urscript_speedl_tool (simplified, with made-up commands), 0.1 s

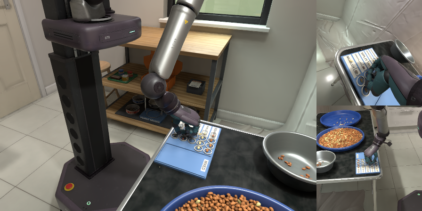R 106 476 599, 3 100 0, 99 -3 11, 0, tips 17 39 106, 19 51 107, 6 44 69, -10 41 61, -22 40 55. Base. Camera 486, 1 51 86, 100 -1 0

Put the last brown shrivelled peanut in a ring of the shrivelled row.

speedl(in_tool([0.001, -0.001, 0.005, 0.01, 0.00, -0.09]), a=5)
rq_move(255)
set_thumb([-0.007, -0.019, 0.006])
set_index([-0.010, 0.040, 0.000])
set_middle([0.001, 0.000, 0.013])
set_ring([0.000, 0.000, 0.000])
set_little([-0.003, -0.011, 0.010])
set_base([0.000, 0.000, 0.00])
